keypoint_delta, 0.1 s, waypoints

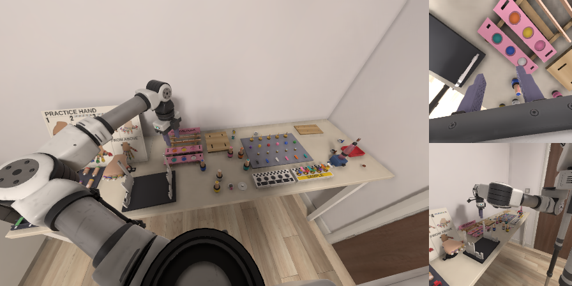R -187 443 469, 1 100 -1, 44 0 90, 50. Base. Head -10 45. Camera 627, 0 71 71, 100 0 0

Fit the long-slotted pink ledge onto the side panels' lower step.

R512580579536501489456499515 B500500500 E499500
